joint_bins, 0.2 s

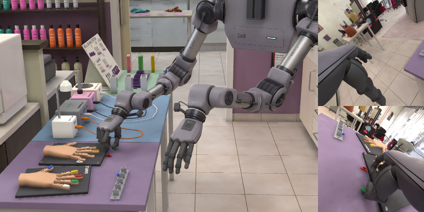R joints -11 31 97 29 -33 6, 473 -433 13, 25 6 -97, 97 -2 25, 10, tips 16 29 108, 22 64 109, 5 44 74, -11 40 66, -27 37 59. L joints 33 -17 73 159 63 -168, 675 17 139, 14 -4 -99, -99 -11 -14, 96, tips 15 12 123, 26 -105 124, 5 -106 125, -16 -106 122, -40 -102 103. Torso joints 498. Base. Camera 1788 748 739, -78 -55 -30, -57 82 -2

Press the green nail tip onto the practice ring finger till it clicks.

128 128 129 127 127 129 30 128 128 128 128 128 128 128 128 128 128 128 128 128 128 128 128 128 128 128 128 128 255 128 128 128 128 128 128 128 128 128 128 128 128 128 128 128 128 128 128 128
